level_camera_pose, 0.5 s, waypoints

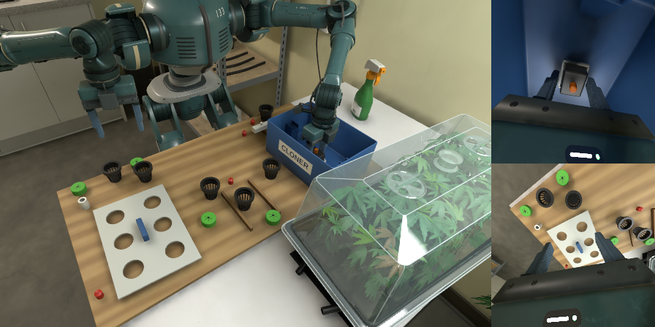R -293 440 588, 1 100 -4, 96 0 30, 80. L 226 638 726, 0 100 2, 80 -1 60, 52. Base. Camera 681, 1 68 73, 100 -1 0
R427610397501600496596500530080 L557659431500600502580499560052 B500500500

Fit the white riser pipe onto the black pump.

R409630390504598480598499517036 L558646432500600502580499560052
